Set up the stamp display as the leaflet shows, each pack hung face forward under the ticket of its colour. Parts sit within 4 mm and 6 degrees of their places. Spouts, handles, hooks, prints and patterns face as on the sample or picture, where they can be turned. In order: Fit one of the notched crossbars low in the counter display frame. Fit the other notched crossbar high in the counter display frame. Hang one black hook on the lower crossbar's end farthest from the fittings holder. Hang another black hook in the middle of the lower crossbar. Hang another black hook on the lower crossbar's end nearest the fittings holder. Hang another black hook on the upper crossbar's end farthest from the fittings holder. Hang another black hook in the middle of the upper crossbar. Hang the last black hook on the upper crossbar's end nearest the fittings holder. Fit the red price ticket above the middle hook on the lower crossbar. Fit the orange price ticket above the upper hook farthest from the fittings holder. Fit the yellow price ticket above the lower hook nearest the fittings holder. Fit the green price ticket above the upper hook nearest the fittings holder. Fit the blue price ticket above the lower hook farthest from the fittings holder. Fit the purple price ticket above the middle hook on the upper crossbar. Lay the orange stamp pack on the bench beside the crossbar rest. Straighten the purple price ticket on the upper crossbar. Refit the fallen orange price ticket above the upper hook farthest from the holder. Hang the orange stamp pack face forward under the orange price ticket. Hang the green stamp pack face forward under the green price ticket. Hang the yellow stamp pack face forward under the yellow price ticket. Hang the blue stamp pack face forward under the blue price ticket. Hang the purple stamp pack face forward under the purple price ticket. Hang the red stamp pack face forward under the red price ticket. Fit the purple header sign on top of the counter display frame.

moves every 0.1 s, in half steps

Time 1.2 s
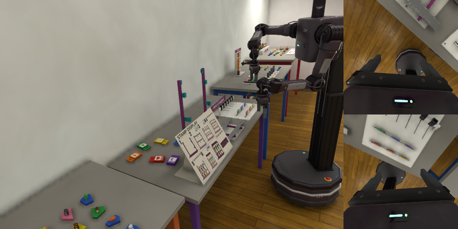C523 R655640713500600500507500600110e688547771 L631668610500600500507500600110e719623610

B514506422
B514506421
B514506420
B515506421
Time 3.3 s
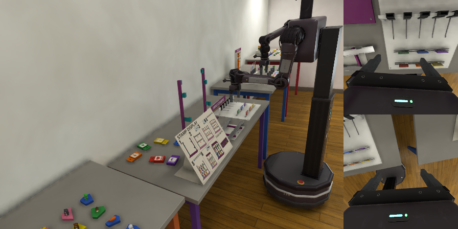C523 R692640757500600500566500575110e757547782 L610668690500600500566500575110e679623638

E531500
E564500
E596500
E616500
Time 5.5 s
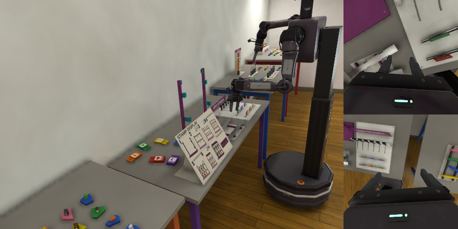C523 R672607773470595500532510594110e766538781 L600682661485599496590515541049e673624612

R455406545509470521500 L477524425497534507500
R457406547509470521500 L479520427497534505500
R457406547510474524500 L480514429497534503500
R457406547510476526500 L482512432498534500500e471466435
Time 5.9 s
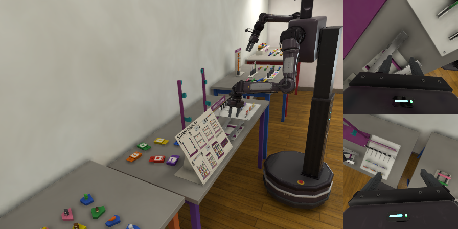C523 R662587783454589498509506599110e767535780 L595686645481598498597519516049e668618594

R458408549511480528500 L483510434498534498500e473466443
R458408549509482531500 L485508436497536497500
R459410546508482533500e503492497 L488504439497534497500
R461412544508482533500e500492498 L491500441497534495500
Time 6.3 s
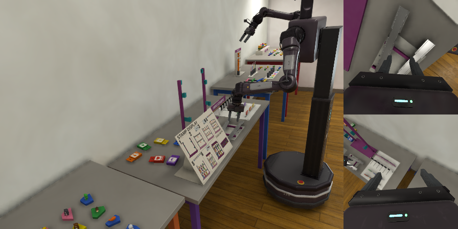C523 R652567794435576495493500600110e768532779 L592688632484599500598516489049e663610583

R468426538507486529500e494494499 L491498443498534492500
R474442529503490524500 L492496446498534490500
R487468513 L494496448496532491500
R497490503501500504500 L494492448496532491500
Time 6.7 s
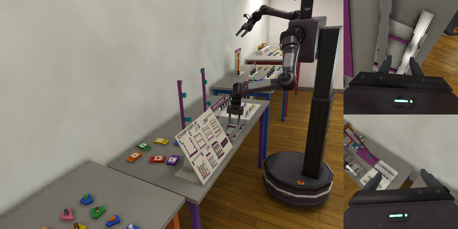C523 R647556799426567493487497599110e767531779 L590687620491600501593509464049e658604577

L497492451497532488500
L498490455497528488500
L498492466498522490500
L501492475498516492500e476480495
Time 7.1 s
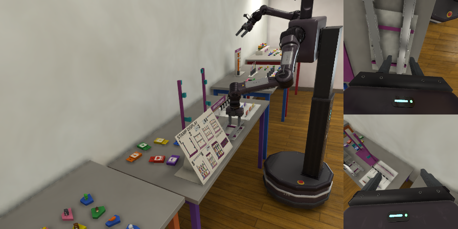C523 R647556799425566493488496599110e768532779 L589686611499600501584501446049e653599574

L501494487499510496500e483486496
Le492496500
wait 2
R504498499
R504498499
R506498499 L504498499
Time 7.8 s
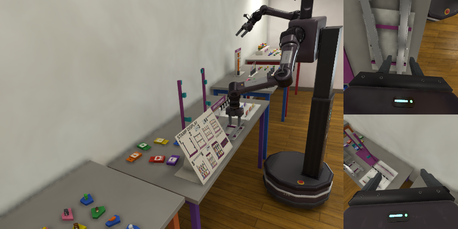C523 R647557799426566493488496599110e768532779 L589685610500600500582500443049e651597573

hold
hold
R504498499
hold
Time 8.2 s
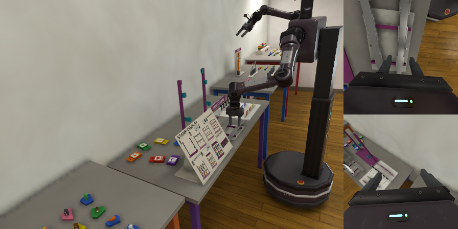C523 R648556799426566493488496599110e768532779 L589685610500600501583500444049e651597573

L502504500
L504520501
L505538503
L502546502
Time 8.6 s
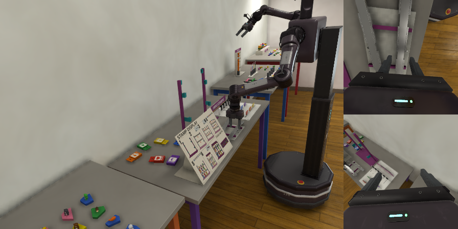C523 R648556799426566493488496599110e768532779 L590691611500600501583500444049e651599574

L502542500
L502536502
L502528500498498502500
L502516500
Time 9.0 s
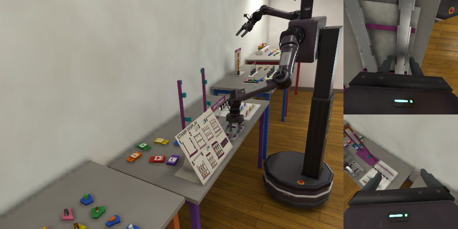C523 R648556799426566493488496599110e768532779 L590699611500600500583500444049e651601577

R504498499 L502504500500500500500
L502498500
hold
L502498500500500500460
L502498500500500500460
